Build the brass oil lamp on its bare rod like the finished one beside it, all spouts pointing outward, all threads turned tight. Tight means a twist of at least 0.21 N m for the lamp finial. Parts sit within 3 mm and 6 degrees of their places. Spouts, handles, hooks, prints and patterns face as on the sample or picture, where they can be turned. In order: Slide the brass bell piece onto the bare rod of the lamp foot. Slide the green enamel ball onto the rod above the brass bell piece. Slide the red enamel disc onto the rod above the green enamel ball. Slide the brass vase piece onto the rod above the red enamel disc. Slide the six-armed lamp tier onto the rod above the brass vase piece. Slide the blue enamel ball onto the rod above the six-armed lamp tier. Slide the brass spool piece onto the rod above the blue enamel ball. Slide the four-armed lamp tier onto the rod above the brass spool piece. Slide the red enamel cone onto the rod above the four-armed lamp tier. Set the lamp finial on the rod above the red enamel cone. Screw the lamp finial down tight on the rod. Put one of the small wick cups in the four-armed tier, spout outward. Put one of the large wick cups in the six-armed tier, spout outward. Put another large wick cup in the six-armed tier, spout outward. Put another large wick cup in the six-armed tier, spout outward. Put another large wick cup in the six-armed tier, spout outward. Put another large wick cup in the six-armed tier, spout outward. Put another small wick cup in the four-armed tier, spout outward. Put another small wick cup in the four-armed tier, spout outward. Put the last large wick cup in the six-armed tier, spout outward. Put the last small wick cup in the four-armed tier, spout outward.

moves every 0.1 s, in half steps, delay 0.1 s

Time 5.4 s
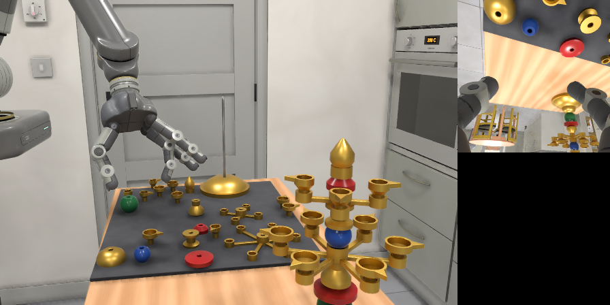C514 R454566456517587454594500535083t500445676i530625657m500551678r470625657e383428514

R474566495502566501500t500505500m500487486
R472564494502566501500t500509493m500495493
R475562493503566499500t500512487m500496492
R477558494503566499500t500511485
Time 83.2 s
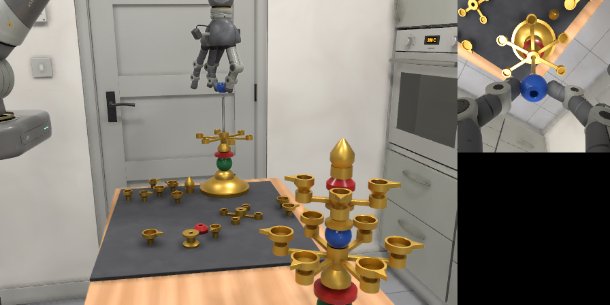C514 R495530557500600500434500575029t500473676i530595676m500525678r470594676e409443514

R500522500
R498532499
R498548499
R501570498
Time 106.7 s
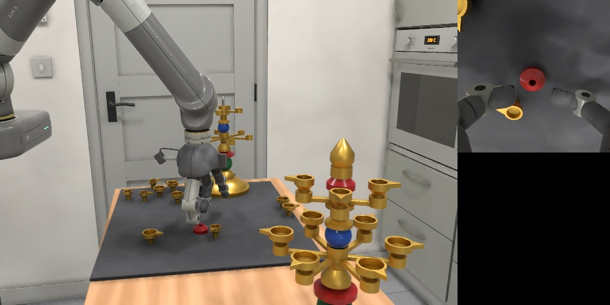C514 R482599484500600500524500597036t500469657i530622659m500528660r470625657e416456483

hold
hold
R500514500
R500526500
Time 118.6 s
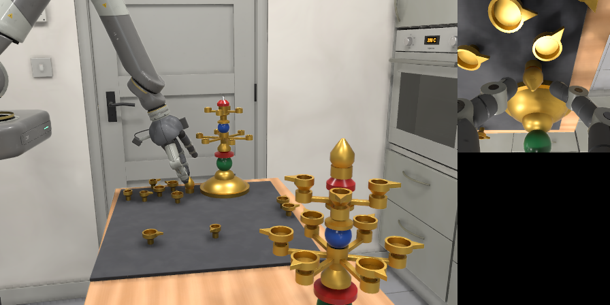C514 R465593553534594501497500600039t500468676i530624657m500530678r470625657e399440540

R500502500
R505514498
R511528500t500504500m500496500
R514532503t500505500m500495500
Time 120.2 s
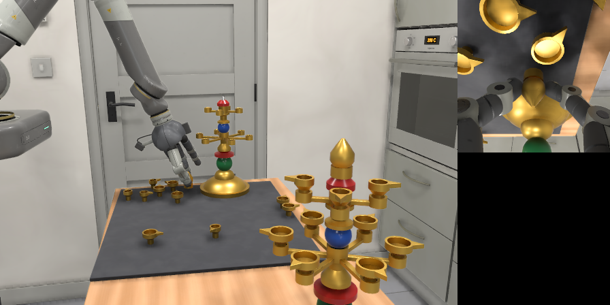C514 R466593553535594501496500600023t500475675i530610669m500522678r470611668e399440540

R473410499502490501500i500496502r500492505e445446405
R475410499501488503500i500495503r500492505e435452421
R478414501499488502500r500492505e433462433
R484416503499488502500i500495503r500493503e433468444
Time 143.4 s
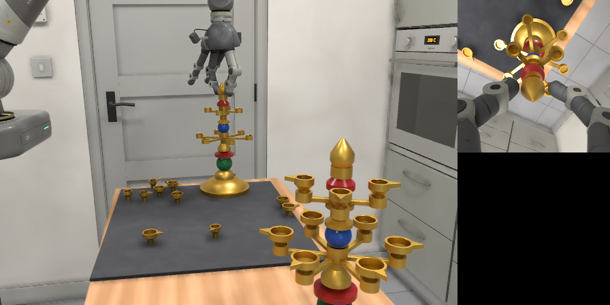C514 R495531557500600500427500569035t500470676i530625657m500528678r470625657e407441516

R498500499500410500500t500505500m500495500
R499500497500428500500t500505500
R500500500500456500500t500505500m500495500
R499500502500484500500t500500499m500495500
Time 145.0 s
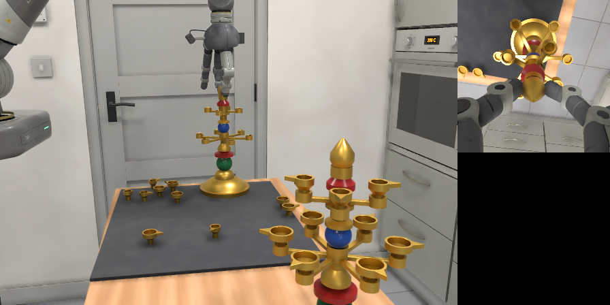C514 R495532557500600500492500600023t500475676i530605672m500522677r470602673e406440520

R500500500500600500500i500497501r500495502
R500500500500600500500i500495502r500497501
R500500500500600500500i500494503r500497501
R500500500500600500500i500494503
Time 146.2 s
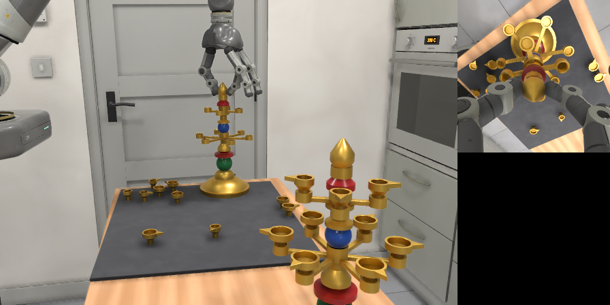C514 R495532557500600500578500438023t500475675i530596676m500522677r470595676e402440532

R498500499500602500500
R498500499500600500500
R498500499500600500500
R498500499500600500500e498502512
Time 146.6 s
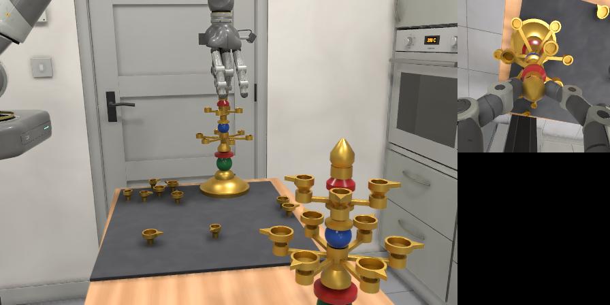C514 R495532557500600500512500401023t500475676i530596676m500522677r470595676e401440537

R498498499500602500500
R498498499500604500500t500513496i500498500
R498500499500604500500t500506498i500499500m500491497
R498500499500606500500t500500499i500501500m500501500
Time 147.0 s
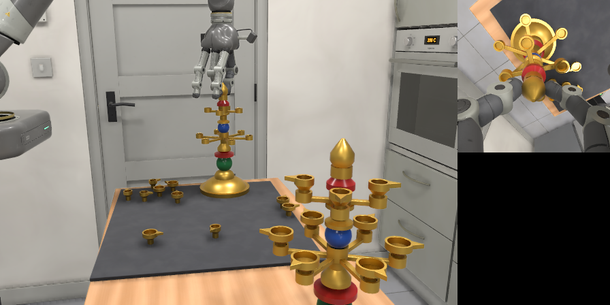C514 R495532557500600500437500422024t500475676i530594676m500522677r470595676e400441541

R498498499500594500500t500499500m500502500
R500500500500576500500t500498500m500503500
R500500500500532500500t500497500m500503500
R501500498500478500500t500497500m500503500
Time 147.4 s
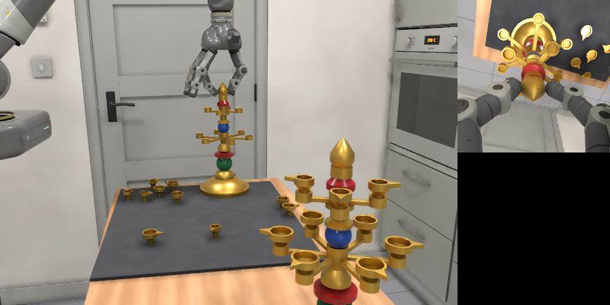C514 R495532557500600500406500465030t500472676i530596676m500525678r470595676e399442544

R499498497500434500500
R500498500500408500500i500513493m500502500r500513493
R500500500500396500500t500499500i500520488r500517491
R500500500500394500500i500520487r500517490
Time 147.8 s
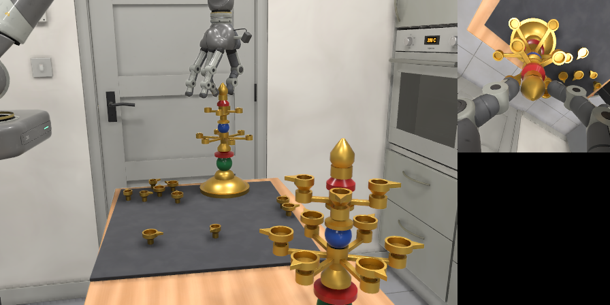C514 R495532557500600500446500416034t500470676i530607670m500528678r470605671e400441540

R501500498500396500500i500513491m500501500r500515490
R500500500500396500500i500510492r500513490
R500500500502396501500r500510492
R500498500502396501500
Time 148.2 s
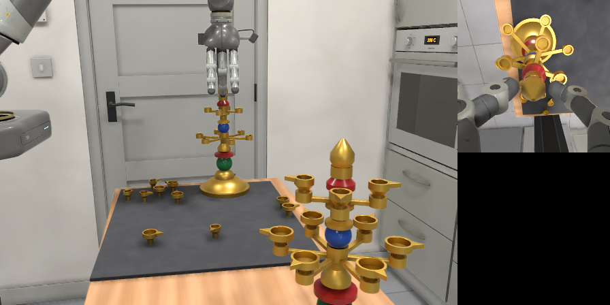C514 R495532557500600500523500403036t500470676i530622659m500528678r470622659e401440535

R500498500500396500500i500502498
R500500500500398500500
R500500500500400500500
R500500500500402500500i500503497
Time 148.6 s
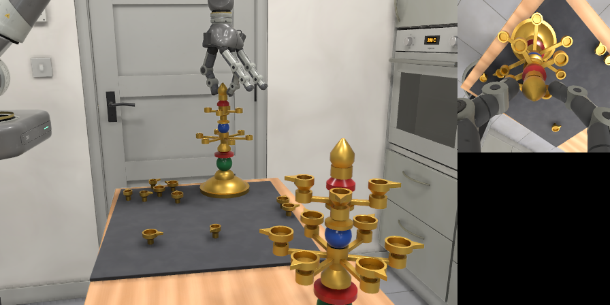C514 R495532557500600500586500448036t500470676i530622659m500528678r470624657e402440531

R500500500500402500500
R500500500500400500500
R500500500500400500500
R500500500500400500500
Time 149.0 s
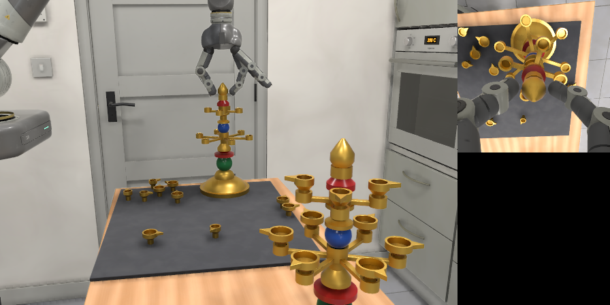C514 R495532557500600500598500522036t500470676i530622659m500528678r470624657e403440527

R500500500500400500500
R500500500500400500500
R500500500499402502500
R498500499499402502500
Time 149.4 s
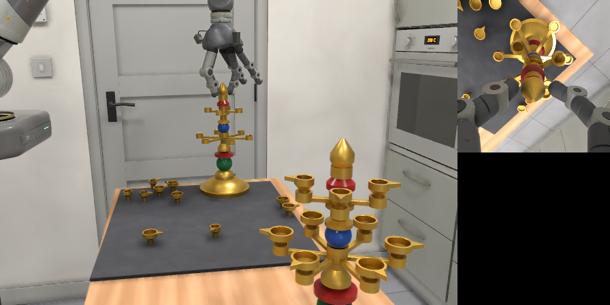C514 R495532557500600500554500584036t500470676i530622659m500528678r470624657e405440523

R500500500500400500500
R500500500500400500500
R500500500500402500500
R500500500500402500500
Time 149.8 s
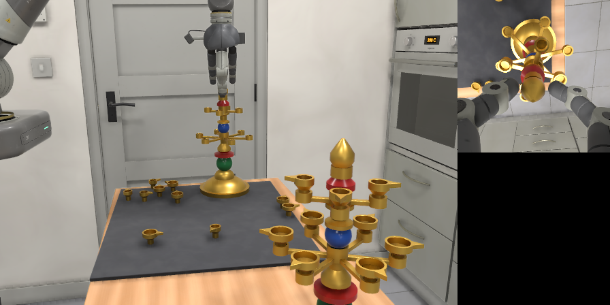C514 R495532557500600500481500598036t500470676i530622659m500528678r470624657e406441519

R498500499500400500500
R499500497500400500500
R501500498500402500500t500502500i500502498m500499500
R500500500500412500500t500505500m500496500
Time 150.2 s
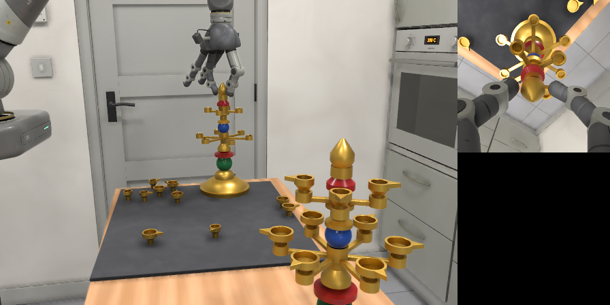C514 R495532557500600500418500557036t500470676i530622659m500528678r470624657e407441515

R500500500500428500500
R500500500500456500500t500505500i500503497m500496500
Rt500500499m500496500
Rt500499500m500496500
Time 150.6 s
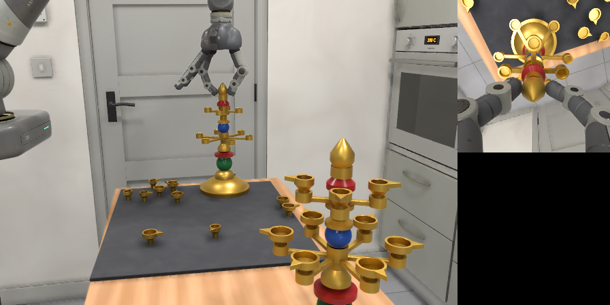C514 R495532557500600500403500524028t500474676i530621660m500525678r470624657e408442514

Rt500504499i500503497m500495499r500499500
Rt500511497i500500499m500488496r500494505
R500500500500518500500t500518494i500497502m500479491r500493506
R500500500500542500500t500523491i500495504m500469486r500492506
R497500501500568500500i500495503r500492506
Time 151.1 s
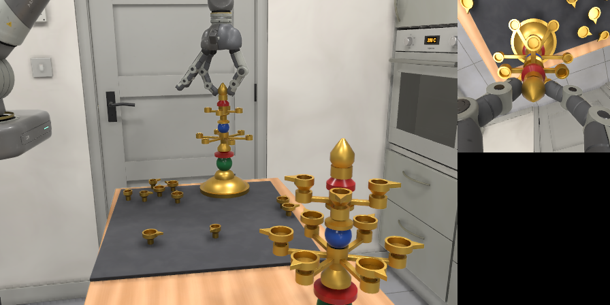C514 R495532557500600500406500534024t500475675i530615665m500522677r470619662e408442514

R497500501500590500500i500497502m500469486r500492506
R499500502500600500500i500498501r500492505
R499500502500600500500r500492505
R500500500500600500500i500502499r500492505
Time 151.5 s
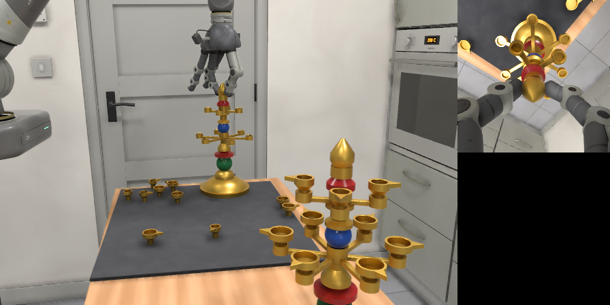C514 R495532557500600500449500586023t500476675i530605672m500522677r470608669e407441518

R500498500500600500500r500492505
R500498500500600500500r500491504
R500498500500600500500
R500498500500602500500i500501499r500495502
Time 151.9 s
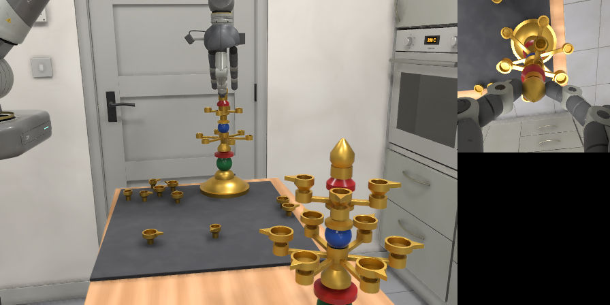C514 R495532557500600500523500597023t500476675i530607671m500522677r470598675e405440522

R500498500500602500500
R500498500500600500500
R500498500500600500500
R500498500498602499500
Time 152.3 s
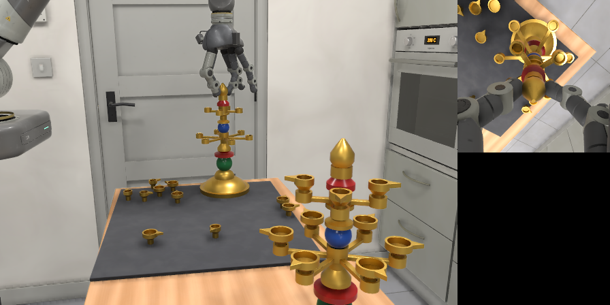C514 R495532557500600500585500553023t500476675i530603673m500522677r470595676e404440526

R500498500498600499500
R500498500500600500500
R499498497500600500500
R499498497500600500500
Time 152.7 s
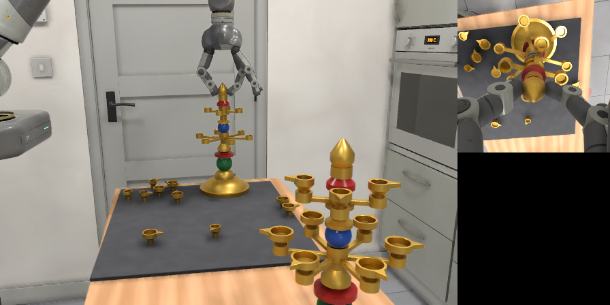C514 R495532557500600500599500488023t500476675i530603673m500522677r470595676e403440529

R498498499500600500500
R498498499500602500500
R498498499500602500500
R498498499500600500500
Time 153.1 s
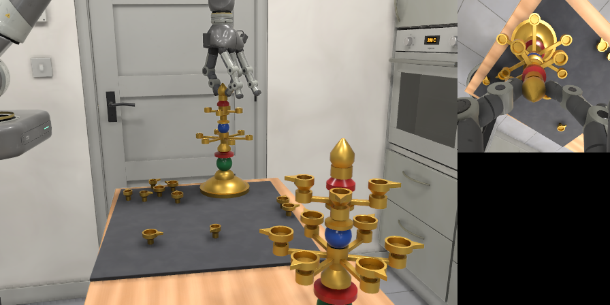C514 R495532557500600500554500416023t500476675i530603673m500522677r470595676e401440535

R498498499500600500500
R498498499500588500500
R498498499500570500500
R498498499500544500500e499500502
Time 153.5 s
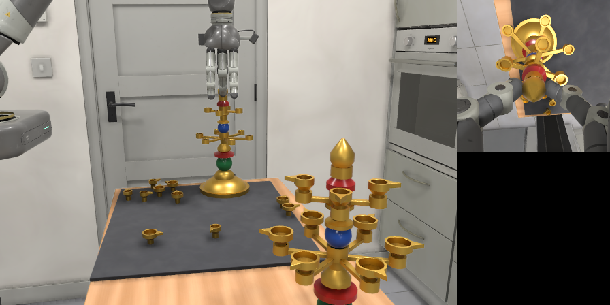C514 R495532557500600500488500401023t500476675i530603673m500522677r470595676e400440538

R498498499500518500500
hold
hold
R499498497500520500500
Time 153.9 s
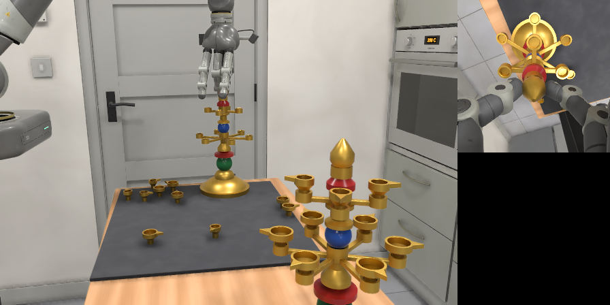C514 R495532557500600500474500403023t500476675i530603673m500522677r470595676e400440538

R499498497500542500500
R499498497500562500500
R499498497500574500500
R499498497500566500500
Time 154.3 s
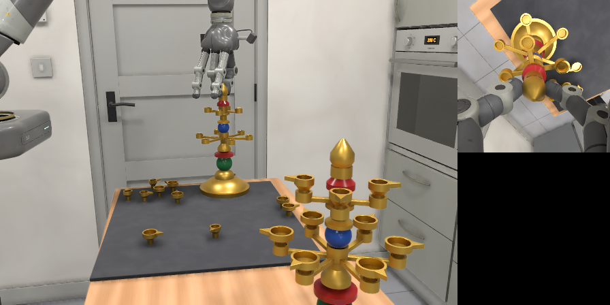C514 R495532557500600500442500418023t500476675i530603673m500522677r470595676e400441541

R501498498500552500500
R501498496500530500500
hold
R499498497
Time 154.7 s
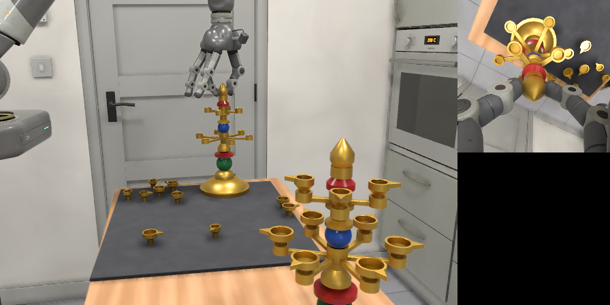C514 R495532557500600500420500440023t500476675i530603673m500522677r470595676e400441542

hold
R499498497500504500500
R499498497500514500500
R499498497500526500500
R499498497500532500500
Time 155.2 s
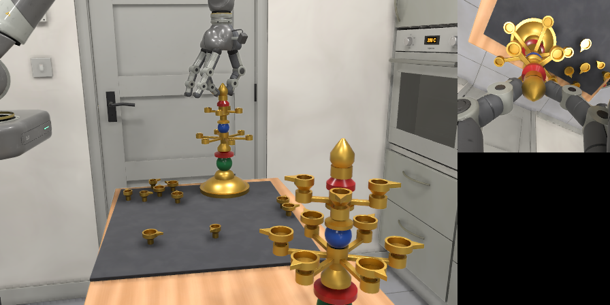C514 R495532557500600500416500446023t500476675i530603673m500522677r470595676e399441543

R499498497500532500500
R499498497500520500500
hold
hold
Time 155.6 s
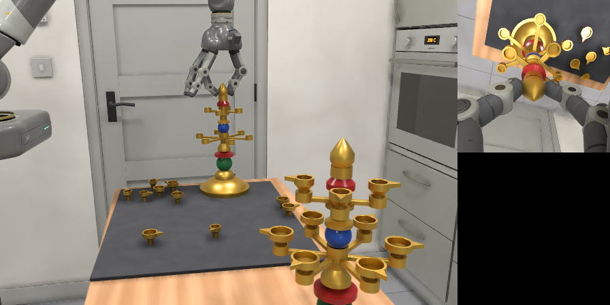C514 R495532557500600500408500461023t500476675i530603673m500522677r470595676e399442544

R499498497500500500500t500516494i500504498m500476490
R499498497500498500500t500506498i500501499m500492497
R499498497500498500500t500499500i500499500m500501500
Rt500498500i500499501m500502500
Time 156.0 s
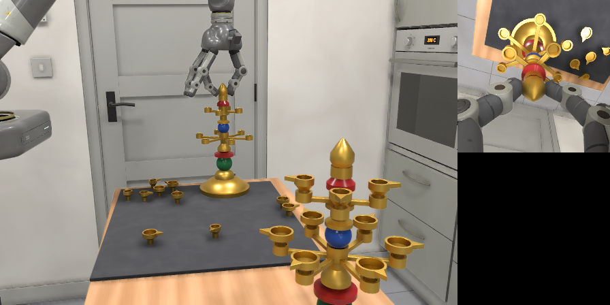C514 R495532557500600500409500460025t500474676i530603673m500523678r470595676e399442544

Rt500497500i500496502m500503500
Rt500497500m500504500
Rt500495500i500511493m500505500r500514493
Ri500516490r500520489
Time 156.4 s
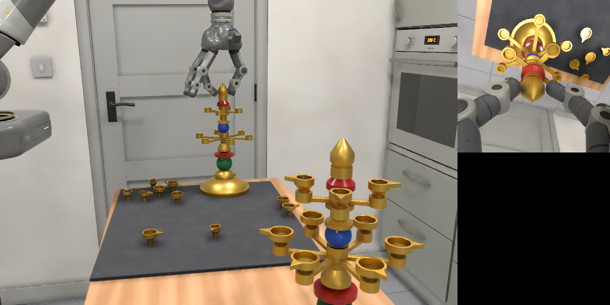C514 R495532557500600500408500460033t500470676i530603673m500527678r470598675e399442544

R500496500t500498500i500518487r500520488
R500482500i500512491r500515489
R497466503t500501500i500510491m500499500r500512491
R480464518502488501500t500504499i500506495m500495499r500505496
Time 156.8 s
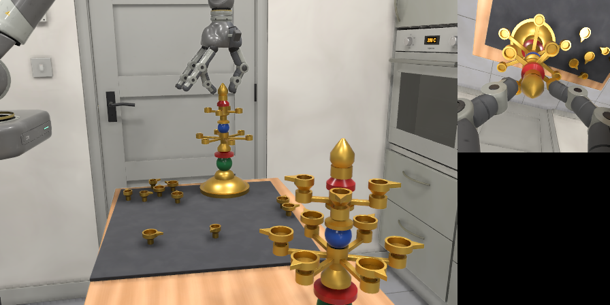C514 R495528557500600500408500460037t500468676i530621661m500529678r470620661e398441543

R462478533504472501500t500501500i500504496m500501500r500504496
R444514537504462501500m500501500r500502498
R434546529503458503500m500502501
R430564511505458504500
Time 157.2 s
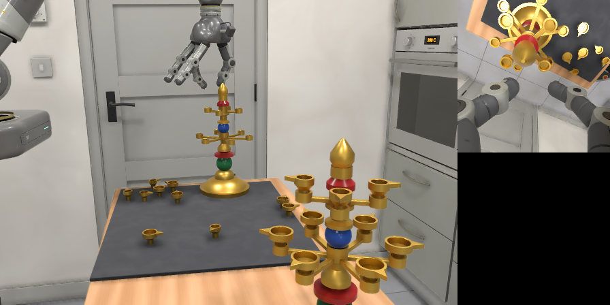C514 R483530564498600502422500437035t500470676i530620661m500528678r470624657e391436542

R431568490505458504500i500503497
R434568470503458503500i500503497
R439566458501458503500i500503497
R442566453501460504500i500503497
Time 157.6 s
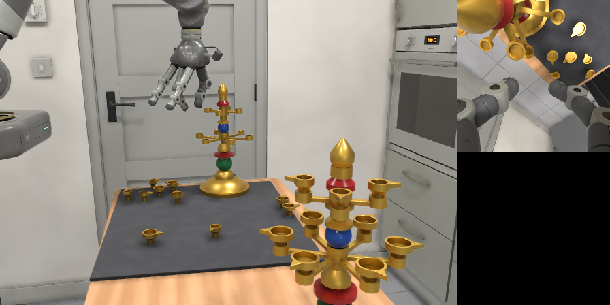C514 R469545559495600504447500415036t500470676i530618662m500529678r470624657e386432537

R445568452501462504500i500503497
R448570451501464503500i500503497
R447572453501464503500
R448572455501466503500
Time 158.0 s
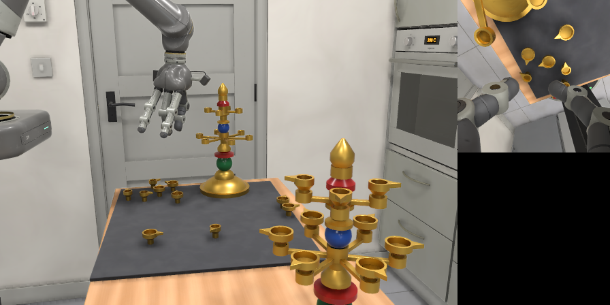C514 R458559550492600503470500405036t500470676i530616664m500529678r470624657e385431534

R450574456499468504500
R451578461499468504500i500506495
R454580462499466502500
R459578466499466502500
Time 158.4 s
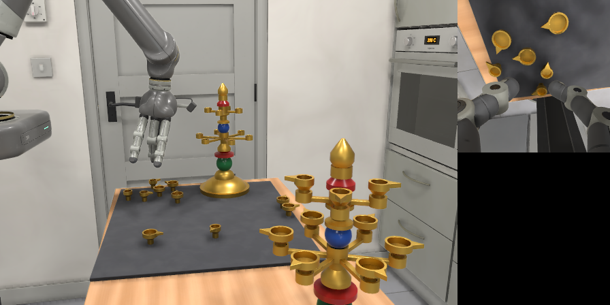C514 R447576540489599500496500400036t500470676i530617664m500529678r470624657e389432532

R463574472499468502500i500505496
R474558484499474502500i500505496
R486538491499482502500i500505496
R494518498500490500500i500504496
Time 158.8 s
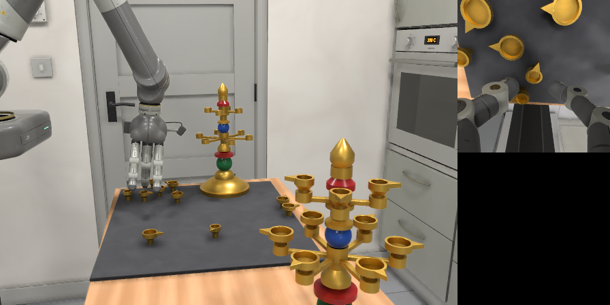C514 R440592535488599497520500402036t500470676i530622659m500529678r470624657e399438533

hold
Ri500503497
Ri500505496
R501502498500500500500
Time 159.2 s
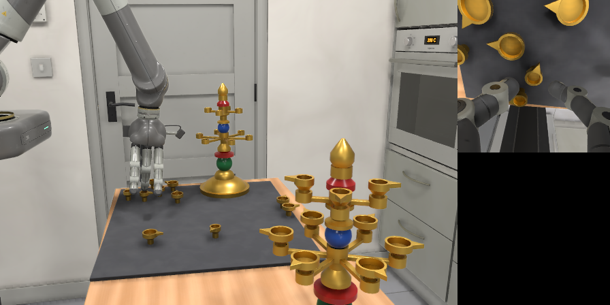C514 R440592535488599497521500402036t500470676i530623659m500529678r470624657e399438533

R499516497500498500500i500502498
R497530497t500504500m500496500
R496532499t500505500m500495500
R496528499m500495500
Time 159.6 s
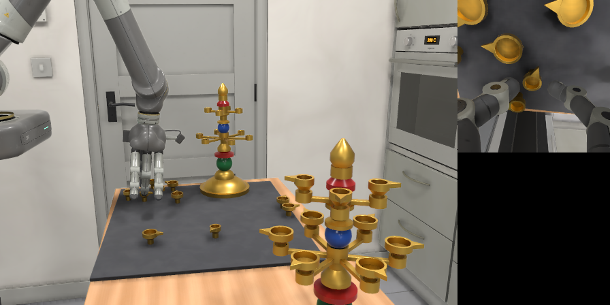C514 R439597535488599497522500402032t500471676i530625657m500527678r470624657e401440534

R498516499t500505500m500495500
Rt500505500m500495500
R500500500m500495500
Rt500501500m500498499
